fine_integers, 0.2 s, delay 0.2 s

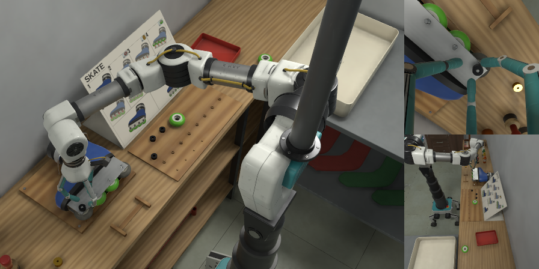R 497 193 123, 0 -1 -100, -26 97 -1, 34, tips 0 -23 200, 20 12 200, -20 11 200. Base. Camera -178 689 1487, 30 -52 -80, -84 -55 4
49690,19285,12331,4103,-31104,115,3381,0,-2329,19952,1994,1183,19961,-2047,1142,19985,0,0,0

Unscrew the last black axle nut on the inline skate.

49934,21199,11290,1103,-31384,8,3393,0,-2335,19949,2011,1111,19953,-2057,1141,19980,-3,-2,2
